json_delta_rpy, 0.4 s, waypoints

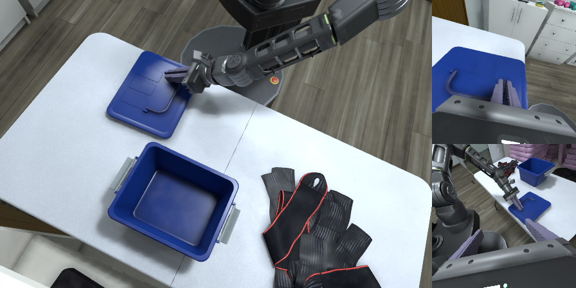R 396 29 316, -21 67 -71, 96 27 -2, 110. L 438 299 40, 55 -56 -62, -71 -70 0, 9. Camera 579 798 797, -23 -29 -93, -92 39 10

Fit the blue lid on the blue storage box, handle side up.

{"right": {"position": {"x": -0.3, "y": -0.8, "z": 0.3}, "rotation": {"roll": 0.1, "pitch": -0.1, "yaw": 0.0}}, "left": {"position": {"x": 27.4, "y": 28.5, "z": 115.6}, "rotation": {"roll": 0.1, "pitch": -0.2, "yaw": 24.4}, "grip": 0.00}}
